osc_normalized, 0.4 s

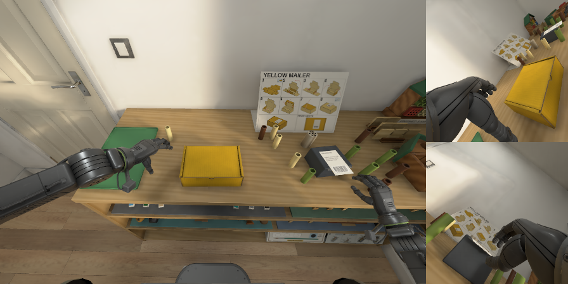R 399 -514 89, 86 11 -51, 50 6 86, 26, tips 12 20 105, 18 59 106, 4 58 106, -11 59 102, -23 61 92. L 441 173 184, 28 -19 -94, -77 54 -34, 81, tips 12 11 103, 18 -89 104, 3 -90 105, -10 -90 102, -24 -88 86. Base. Head 0 49. Camera 130 -1 624, 66 0 -75, 0 -100 0

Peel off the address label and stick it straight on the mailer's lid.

[0.173, 0.034, -0.058, 0.000, 0.000, 0.000, 0.34, 0.000, 0.000, 0.000, 0.000, 0.000, 0.000, 0.000, 0.000, 0.000, 0.000, 0.000, 0.000, 0.000, 0.000, 0.000, 0.000, 0.000, 0.000, 0.000, 0.000, 0.000, -1.00, 0.000, 0.000, 0.000, 0.000, 0.000, 0.000, 0.000, 0.000, 0.000, 0.000, 0.000, 0.000, 0.000, 0.000, 0.000, 0.000, 0.000, 0.000, 0.000, 0.000]
